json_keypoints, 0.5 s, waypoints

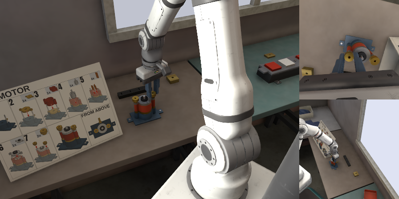R 424 -164 115, 0 0 -100, 21 98 0, 24. Camera -44 389 698, 50 -57 -65, -77 -64 -3
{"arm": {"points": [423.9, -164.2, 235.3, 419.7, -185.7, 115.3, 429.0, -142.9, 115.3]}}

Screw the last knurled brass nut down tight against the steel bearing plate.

{"arm": {"points": [424.0, -164.1, 235.2, 425.4, -193.5, 115.2, 423.5, -134.7, 115.1]}}
